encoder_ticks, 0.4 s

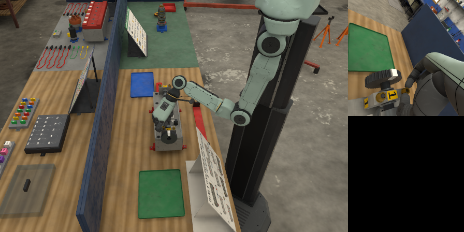R joints 79 1 110 35 -93 -70, 282 -388 187, 1 -12 -99, 100 -6 2, 6, tips 22 38 129, 24 73 130, 8 54 75, -13 52 67. Torso joints 838. Base. Camera 1145 248 1247, -62 -41 -67, -56 83 2
2943,2064,3297,2447,992,1254,6,22,38,129,24,73,130,8,54,75,-13,52,67,838,0,0,2048

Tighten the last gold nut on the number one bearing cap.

2952,2122,3231,2462,933,1289,7,23,38,129,23,74,130,8,52,86,-13,50,74,838,0,0,2048
